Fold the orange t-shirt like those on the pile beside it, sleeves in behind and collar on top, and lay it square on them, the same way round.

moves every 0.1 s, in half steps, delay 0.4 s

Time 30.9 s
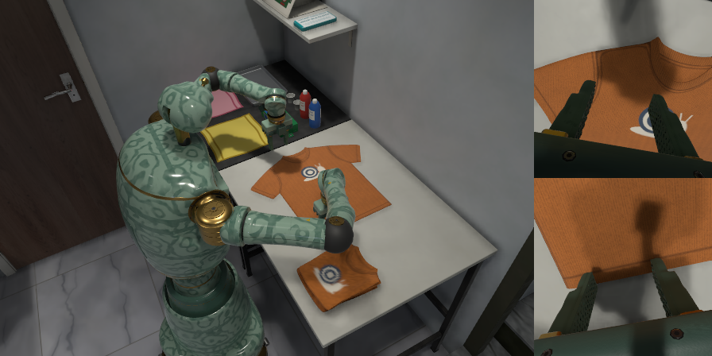C544 R533791482500600500590500544056e527714412 L491769567500600499590501544055e429711606

L500502500
R500500500 L500516500
R500502500 L499530498e500510500
R500504500 L499540498
R500504500 L500546500
R500504500 L500554500
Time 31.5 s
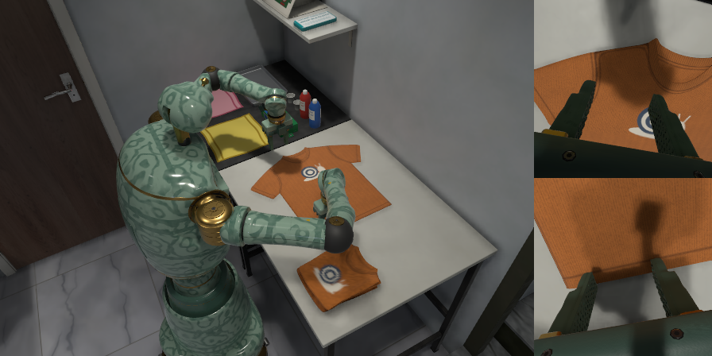C544 R533791482500600500590500544056e527714412 L491769567500600500590500544055e430711605

R500504500 L500554500499500498500
R500504500 L500552500
R500504500 L499548498
R500504500 L499542498
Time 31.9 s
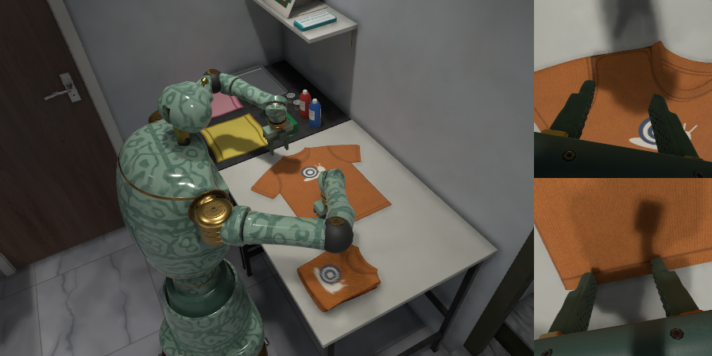C544 R533791482500600500590500544056e527714412 L491777567499600500590500544055e430714605

R500504500 L500534500
R498506501 L500524500
R497508499 L499514498
R499510498 L499508498
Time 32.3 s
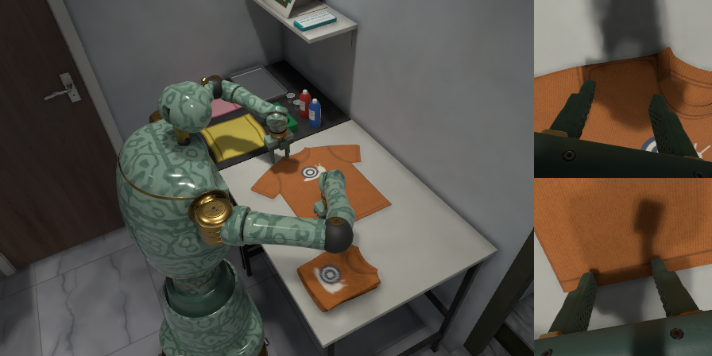C544 R533793482500600500590500544056e527715412 L491789567500600500590500544055e431721604

R500510500 L498508501
R498508501 L498508501
R500504500 L500506500
R499502498 L499502498
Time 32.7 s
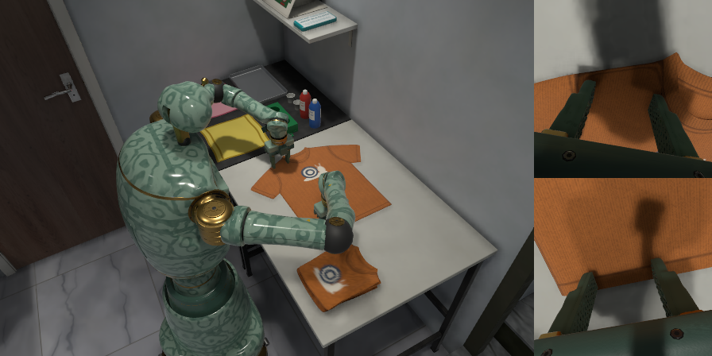C544 R533794482500600500590500544056e527716413 L492794567500600500590500544055e431724604

hold
hold
hold
R500502500 L497504499
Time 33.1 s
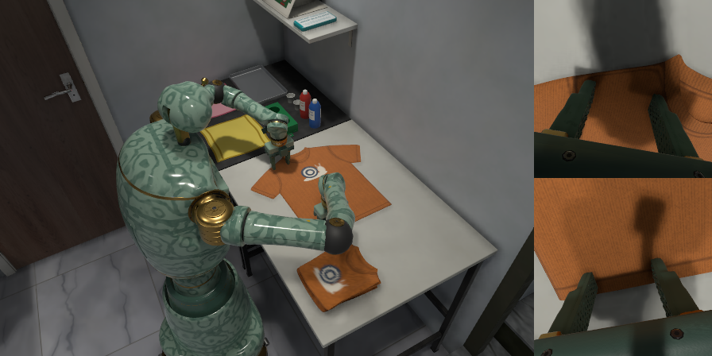C544 R533796482500600500590500544056e527717413 L492796567500600500590500544055e431725604

R500504500 L497508499
R500504500 L499510498
R500506500 L499512498
hold
hold
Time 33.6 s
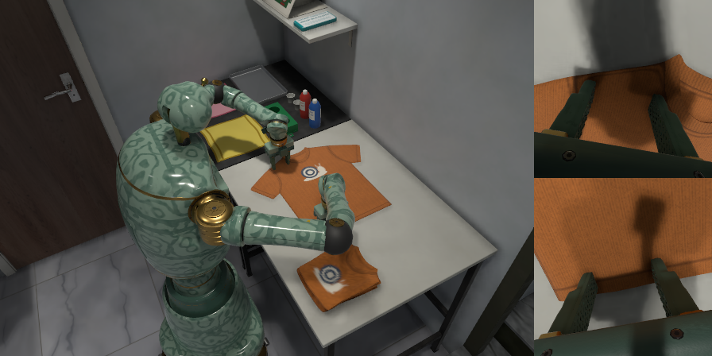C544 R533797482500600500590500544056e527717413 L491796567501600500590499544055e431725604

hold
L497508499
R500504500500500500492 L497506499499500503493
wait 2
L497504499
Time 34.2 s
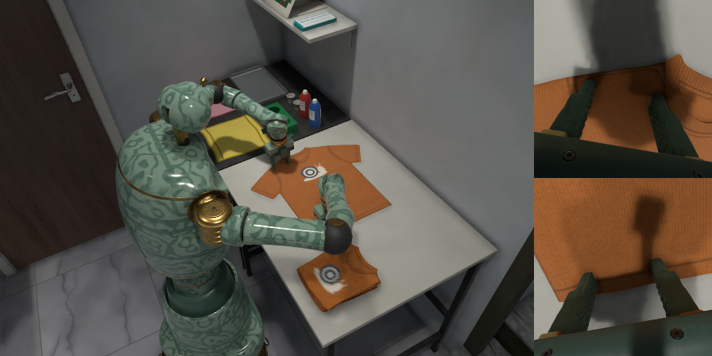C544 R533797482500600500590500544056e527717413 L492796567501600500590499544055e431725604

R500504500500500500495 L497504499500500500494
hold
hold
R499504498500500500493 L500506500499500503494
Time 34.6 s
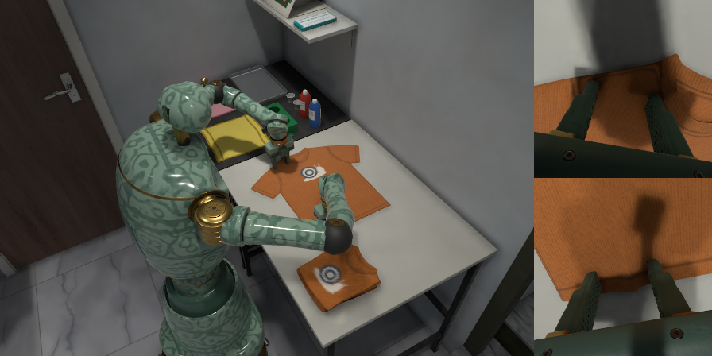C544 R533797482500600500590500544048e527717413 L492796567500600500590500544048e431725603

hold
R500504500500500500495 L498504501500500500494
hold
L497506499
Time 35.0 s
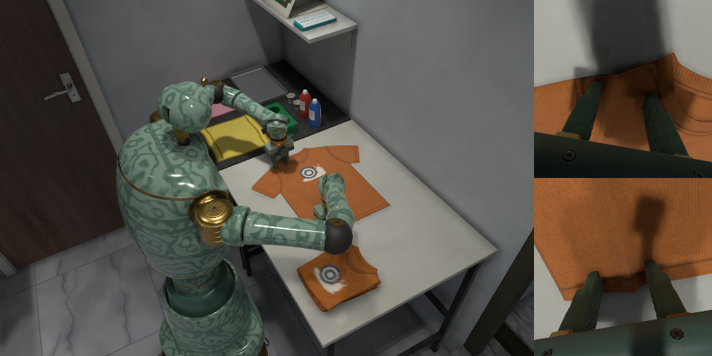C544 R533797482500600500590500544036e527717413 L492796567501600500590499544036e431725604

hold
R500504500500500500493 L497504499499500503494
hold
hold
hold
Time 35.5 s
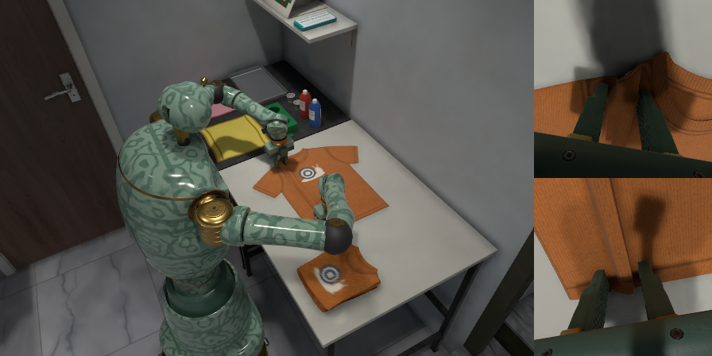C544 R533797482500600500590500544031e527717413 L492796567501600500590499544030e431725604

R499504498500500500494 L498506501500500500494
hold
hold
hold
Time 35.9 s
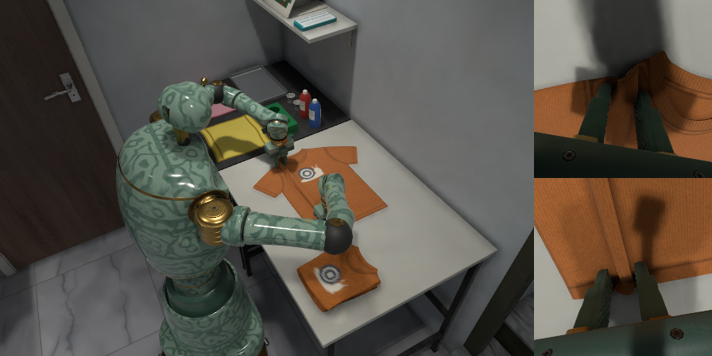C544 R533797482500600500590500544024e527717413 L492796567500600500590500544024e431725604

R500504500500500500494 L497504499501500502493
hold
hold
hold
R499504498500500500495 L498506501498500501496
